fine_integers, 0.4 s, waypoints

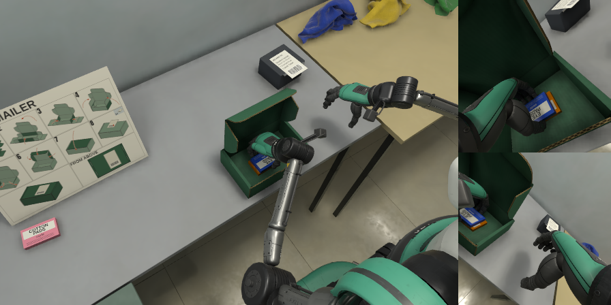R 505 -189 927, 8 3 -100, 97 21 9, 78, tips 15 0 125, 21 93 125, 4 93 125, -12 94 122, -27 92 108. L 536 39 831, 2 0 -100, -100 -4 -2, 51, tips 15 -10 124, 21 -76 125, 4 -76 125, -12 -76 122, -27 -72 109. Base. Camera 124 456 1777, 44 -29 -85, -52 -85 2
50518,-18913,92699,19491,24061,1163,7842,1482,-16,12458,2094,9312,12544,360,9341,12532,-1206,9377,12201,-2734,9221,10810,53578,3875,83131,-22497,21707,-247,5094,1453,-1030,12424,2083,-7643,12532,399,-7605,12519,-1228,-7570,12173,-2729,-7214,10938,0,0,0

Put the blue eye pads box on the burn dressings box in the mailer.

50516,-18911,92704,19478,24050,1144,7839,1489,-7,12461,2130,9277,12534,364,9373,12538,-1202,9394,12200,-2794,9480,10697,53596,3870,83295,-22493,21700,-259,6150,1449,-531,12421,2085,-8349,12528,396,-8414,12518,-1230,-8439,12170,-2731,-8088,10940,3,13,2
